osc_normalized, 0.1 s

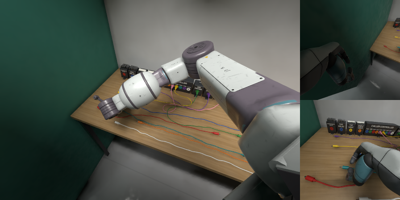R 729 -81 28, 38 19 -90, 43 -90 -1, 7, tips 24 39 133, 26 77 135, 9 55 92. L 538 417 440, -14 -17 -98, -97 -19 17, 6, tips 24 -39 133, 26 -78 135, 9 -54 93. Base. Head -27 47. Camera 180 -36 655, 61 -31 -73, -45 -89 0

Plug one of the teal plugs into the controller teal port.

[0.030, 0.009, -0.031, 0.000, 0.000, 0.098, 0.88, 0.000, 0.000, 0.000, 0.000, 0.000, 0.000, 0.000, 0.000, 0.000, 0.000, 0.000, 0.000, 0.000, 0.000, 0.000, 0.89, 0.000, 0.000, 0.000, 0.000, 0.000, 0.000, 0.000, 0.000, 0.000, 0.000, 0.000, 0.000, 0.000, 0.000]
